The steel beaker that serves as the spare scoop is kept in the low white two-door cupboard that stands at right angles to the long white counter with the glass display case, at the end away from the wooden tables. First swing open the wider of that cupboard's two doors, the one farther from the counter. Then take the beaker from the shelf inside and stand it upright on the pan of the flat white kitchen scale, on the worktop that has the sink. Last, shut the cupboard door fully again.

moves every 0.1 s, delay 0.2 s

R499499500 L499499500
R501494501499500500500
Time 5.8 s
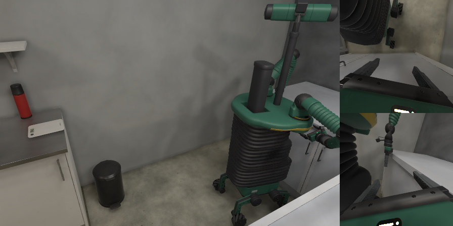C528 R766727615499519598591459508110e737661499 L741749700500600500478500598110e750603701

R503487502498500500500
R508474504496500500500
R513461506495500500500
R516451507494500499500
R517447508493500499500
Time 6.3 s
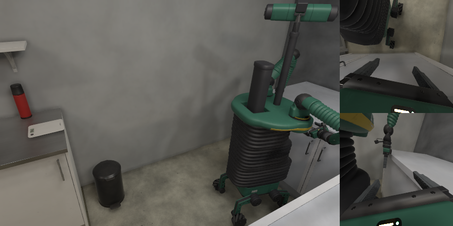C528 R768722616499522598591460510110e738655499 L741749699500600500478500598110e751603700

R518445508493500500500
R518445508493501500500
R518444508493501499500
R518444508493501499500
R517444509494500500500e487448527
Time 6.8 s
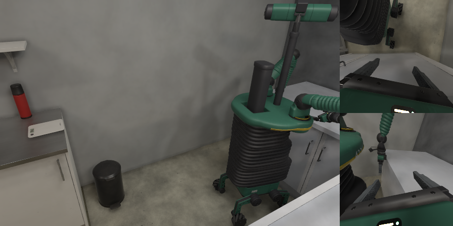C528 R778693620499537593591462516110e743624504 L741749700500600500478500598110e751603700

R518444508494500500500e485454529
R518445508495500499500e483458531
R518447507495500499500e484463532
R514456506496500500500e487474526
R510468505497500500500e492484517
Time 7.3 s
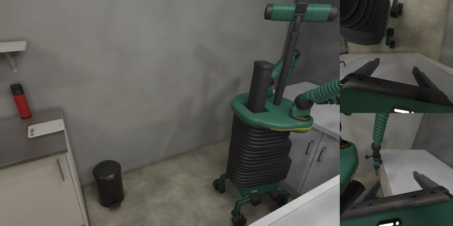C528 R787668623499549587591464521110e736595521 L741749700500600500478500598110e750603700

R505481503e497493508
R502490500
hold
hold
hold
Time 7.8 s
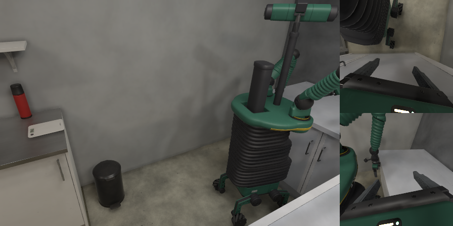C528 R792655626499554584591465523110e731587530 L741749700500600500478500598110e750603700

hold
hold
R499498500
hold
R498498499
R498498499
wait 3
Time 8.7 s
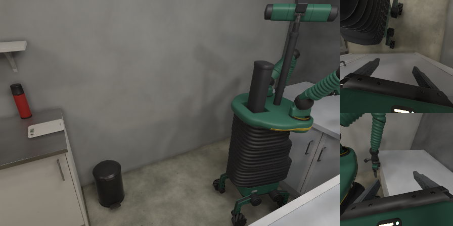C528 R792654625499553585591465523110e731587529 L741749700500600500478500598110e750603700

B496497499
B490493499
B484489498
B477485497
R498498496 B471480496
B465476495
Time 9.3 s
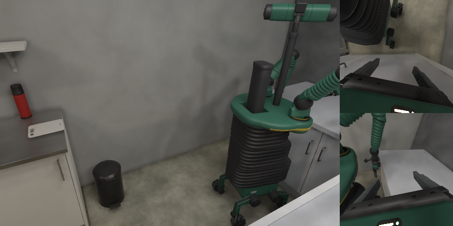C528 R789654622499553585591465523110e727587526 L738749697499600499478500598110e747603697

B460473495
B455470494
B451467493
B448464493
B445463493
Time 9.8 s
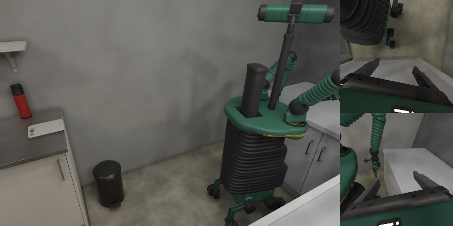C528 R774654605501553585591465521110e709587508 L725749680500600500480500598110e732603678

B443462492
B442461492
B441460492
B441460492
B442461493
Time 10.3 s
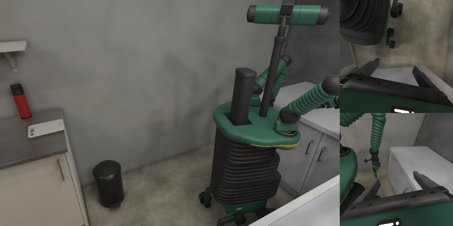C528 R749654577503553585592465519110e681587481 L702749654500600500483500599110e709603651

B444462493
B447463493
B450466493
B454469493
B458472494
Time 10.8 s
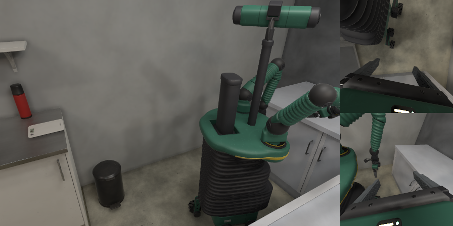C528 R721654547506553585592465516110e651587454 L677749626500600500486500599110e684603623

B463475495
B468479496
B475482497
B481487497
B487491498
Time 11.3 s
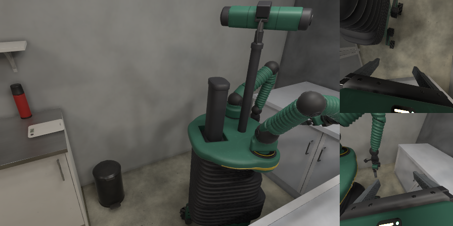C528 R699654525508553585593465514110e630587436 L656749604500600500488500599110e666603604

hold
hold
hold
hold
hold
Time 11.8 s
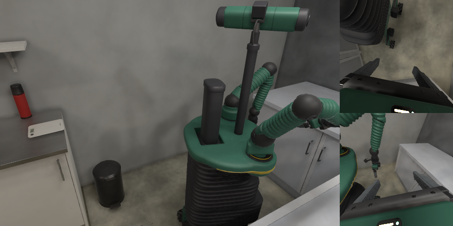C528 R694654519508553585593465513110e624587431 L651749599500600500488500599110e661603599

hold
hold
hold
hold
hold
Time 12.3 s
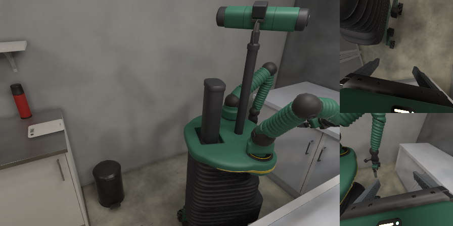C528 R694654520508553584593465513110e624587431 L652749599500600500488500599110e661603599

hold
R499500500 L499500500
R499504500e501505500 L499504500e500505500
R499508500e500510500 L500509500e500510500
R499512500e500515500 L500513500e499514500
R499516500e500518500 L499516500e499518500
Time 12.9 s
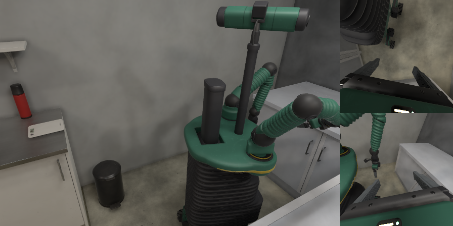C528 R694655520508553584593465513110e624587431 L652750599500600500488500599110e661604599

R499521500e501521500 L499521500e501522500
R499525500e503523499 L499525500e504527500
R499526501e503523498 L500526500e504527501
R499522501e501522499 L499523500e502524500
R499519500e500521500 L499520500e499521500
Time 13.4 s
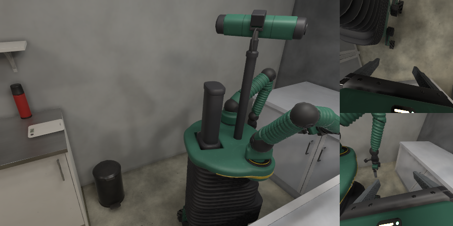C528 R694664520508553584593465513110e625597431 L652759599500600500488500599110e662614599

R498519499e500521501 L499519500e499520500
R499521500e501521500 L499520500e500521500
R499520500e501521500 L500519500e500521499
R499518500e500521500 L500519500e499520499
R499519500e500521500 L499520500e500521500
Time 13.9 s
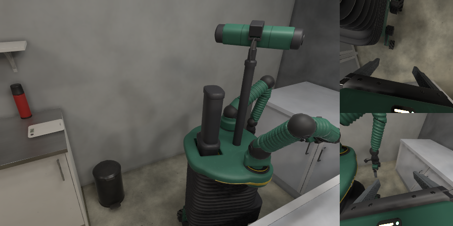C528 R694677520508553584593465513110e625609431 L652772599500600500488500599110e662626600

R499520500e501521501 L499520500e500521500
R499521500e501521500 L499521501e500522500
R499520500e500522500 L500520501e500521500
R499519500e500521500 L499519500e499520500
R499519500e500521500 L499520500e500521500
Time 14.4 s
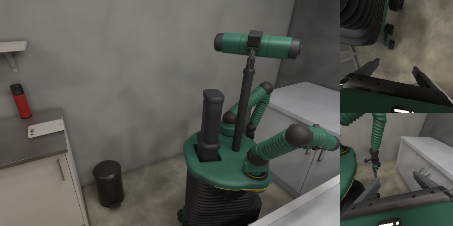C528 R694688520508553584593465513110e625620431 L652783599500600500488500599110e662637600

R499519500e500521501 L499520500e500521500
R499520500e500522500 L500520500e500521500
R499521500e501522500 L500520500e500521500
R499521500e501522500 L500521500e500522500
R499521500e501522500 L499521500e501523500
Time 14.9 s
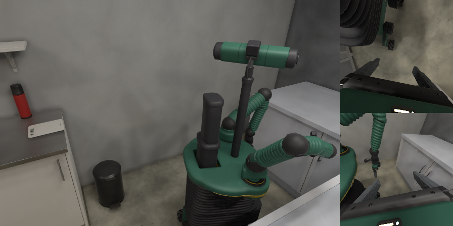C528 R694699520508553584593465513110e625631431 L652794599500600500488500599110e662648600

R499520500e500521500 L499520500e500521500
R499519500e500521500 L499520500e500521500
R499519500e500521501 L500520500e500521500
R499519500e500521501 L500520500e500521499
R499520500e500521500 L500519500e499521499
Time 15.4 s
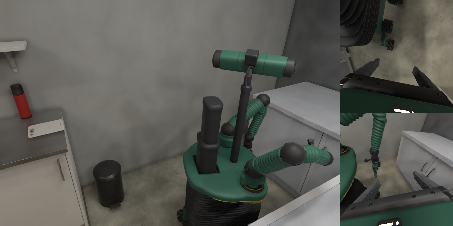C528 R694711520508553584593465513110e625642431 L652805599500600500488500599110e662660600

R499518500e500521501 L499518500e498519500
R499514500e498520502 L499515500e495515499
R499509500e498515502 L499510500e496511499
R499505501e500508501 L499505500e498506499
hold
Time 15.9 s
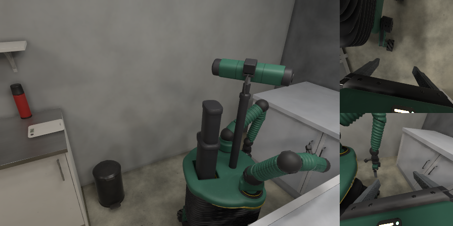C528 R694720520508553584593465513110e624653431 L652815599500600500488500599110e662670599

R499500500
hold
hold
hold
L503498500499497500500
L507497500497493500500
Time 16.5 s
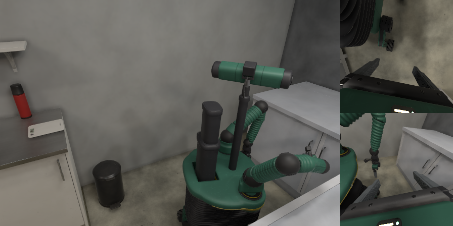C528 R694722520508553584593465513110e624655431 L651817599500600500488500599110e661671599

L512495501494487499500
L518494502491481499500
L523492503489476499500
L527490503487473499500
L529489503487471499500
